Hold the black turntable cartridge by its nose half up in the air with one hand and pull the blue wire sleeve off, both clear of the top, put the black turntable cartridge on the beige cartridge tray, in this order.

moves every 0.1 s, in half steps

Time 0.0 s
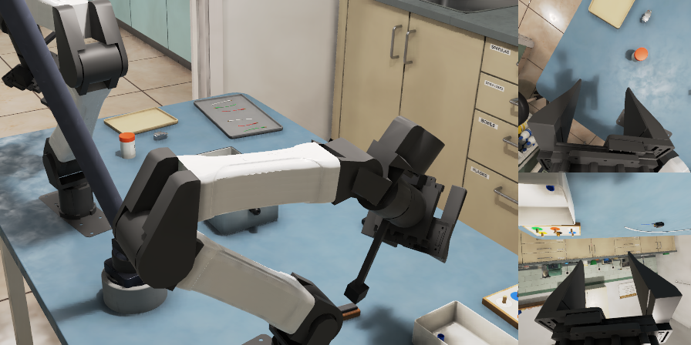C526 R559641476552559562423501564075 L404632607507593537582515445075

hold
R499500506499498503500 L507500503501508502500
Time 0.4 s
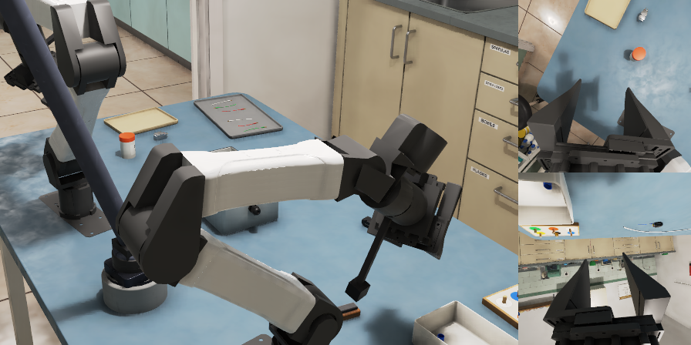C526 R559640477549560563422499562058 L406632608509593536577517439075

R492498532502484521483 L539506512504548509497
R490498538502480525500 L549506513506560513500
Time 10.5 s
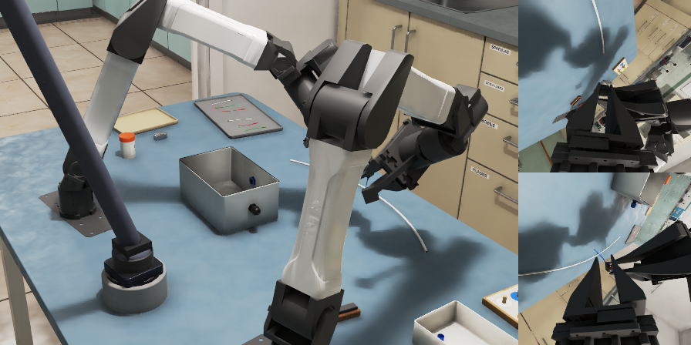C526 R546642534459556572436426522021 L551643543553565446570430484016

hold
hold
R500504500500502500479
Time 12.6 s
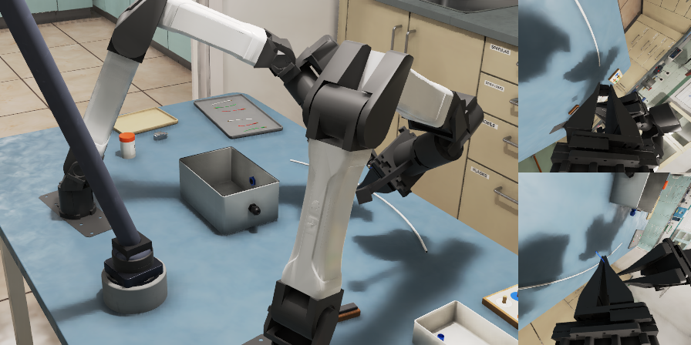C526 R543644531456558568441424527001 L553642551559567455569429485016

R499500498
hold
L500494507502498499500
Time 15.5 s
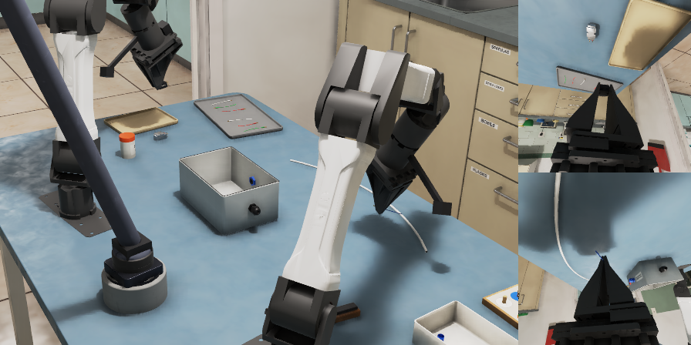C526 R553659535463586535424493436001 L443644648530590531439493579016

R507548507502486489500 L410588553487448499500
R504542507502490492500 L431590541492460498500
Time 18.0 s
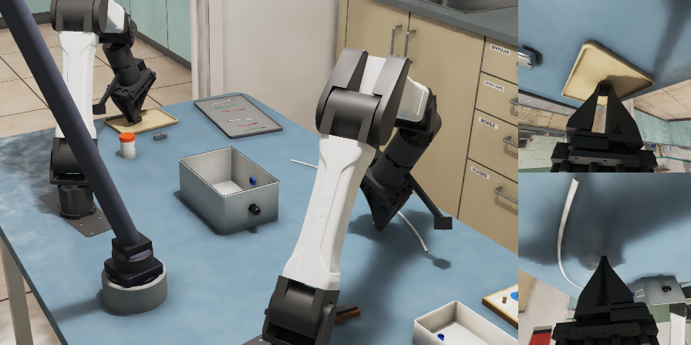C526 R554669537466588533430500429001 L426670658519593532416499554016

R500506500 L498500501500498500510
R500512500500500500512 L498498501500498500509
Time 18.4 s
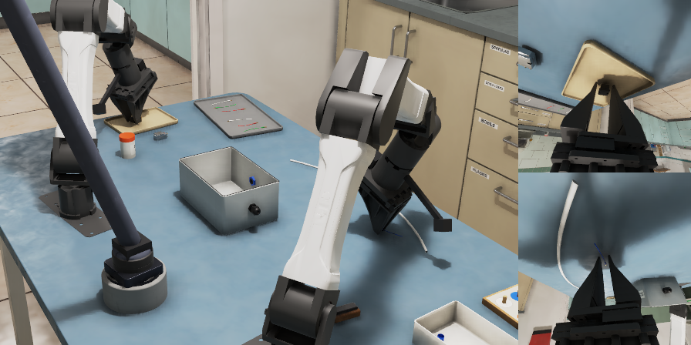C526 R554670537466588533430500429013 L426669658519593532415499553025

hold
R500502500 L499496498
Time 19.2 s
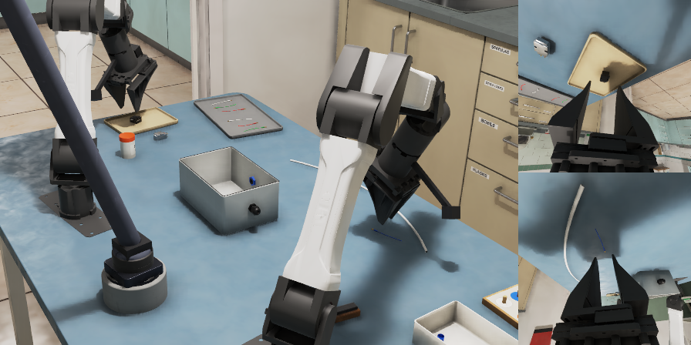C526 R557661534466588533429499429025 L424658656519593532415499553045

R519426478 L489426476
R515440483 L489444481
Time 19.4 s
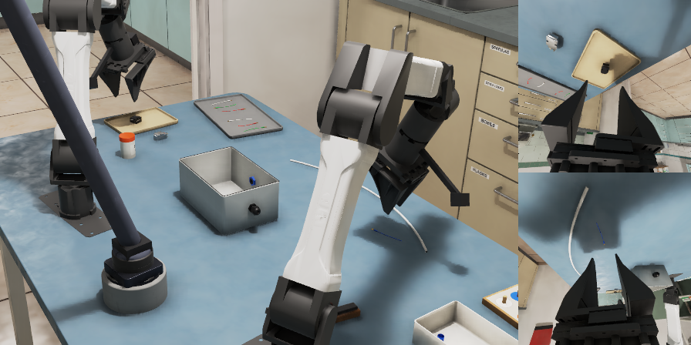C526 R559655532467588533430500429035 L423652654518593533415498552055

R508462490501500502500 L494466487
R502480496
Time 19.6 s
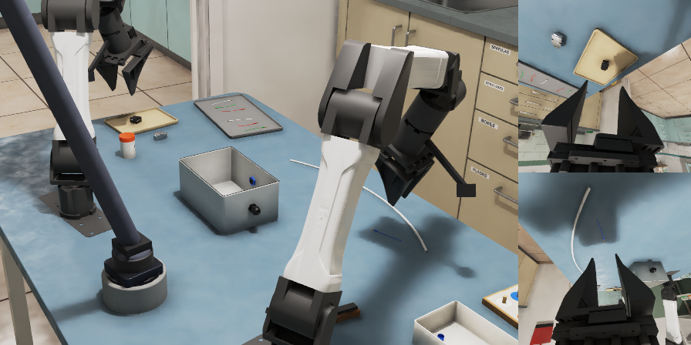C526 R560650531467588533430500429035 L422648652518593533415498552055

hold
hold
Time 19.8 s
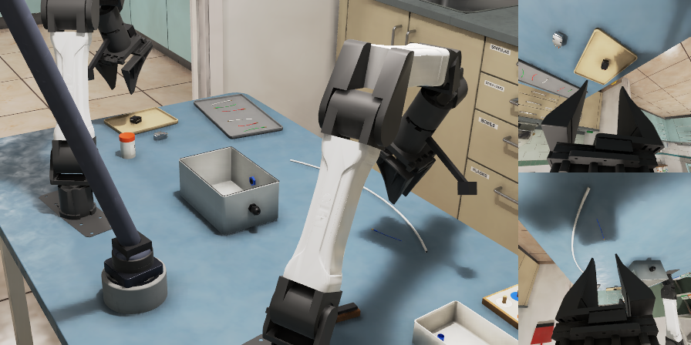C526 R560649530467588533429500429035 L422647652518593533415498552055

hold
hold
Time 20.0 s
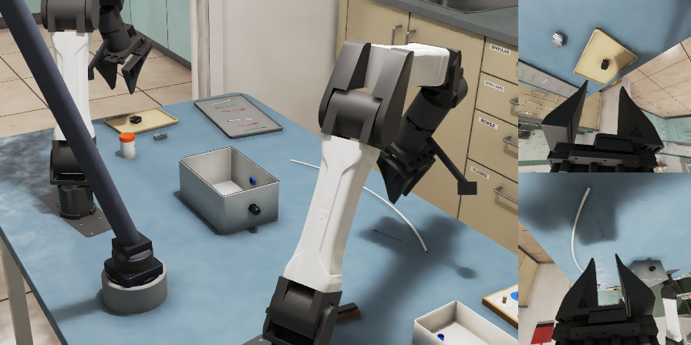C526 R560649530467588533429500429035 L422647652518593533415498552055

hold
hold
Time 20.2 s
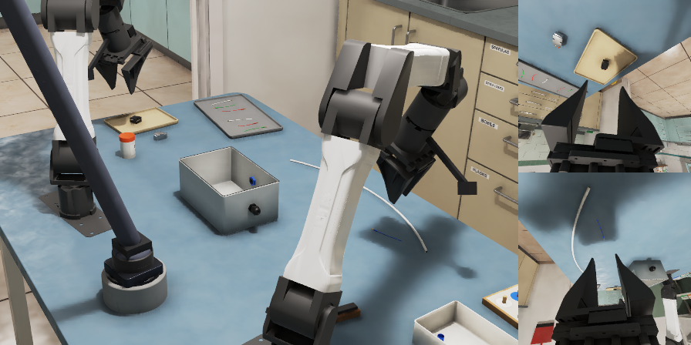C526 R560649530467588533429500429035 L422647652518593533415498552055

hold
hold
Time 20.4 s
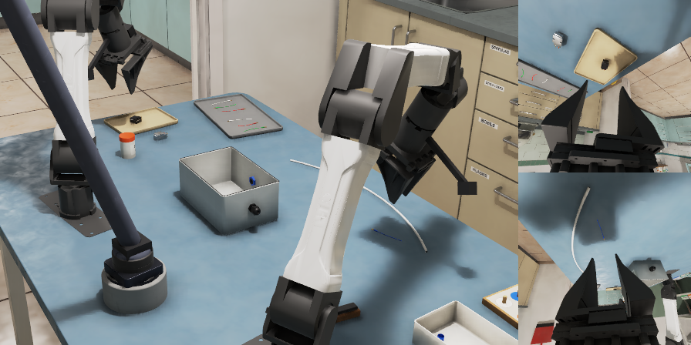C526 R560649530467588533429500429035 L422647652518593533415498552055

hold
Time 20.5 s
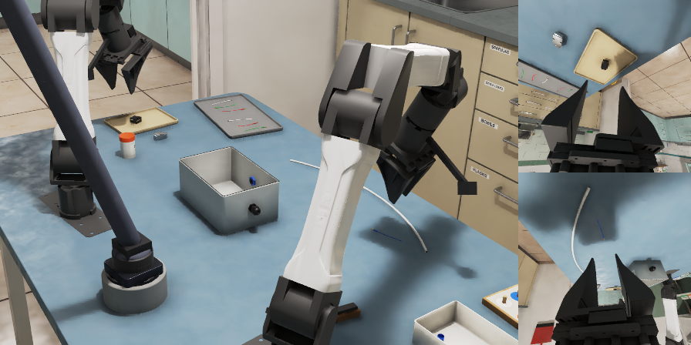C526 R560649530467588533429500429035 L422647652518593533415498552055

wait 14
R498498501
done
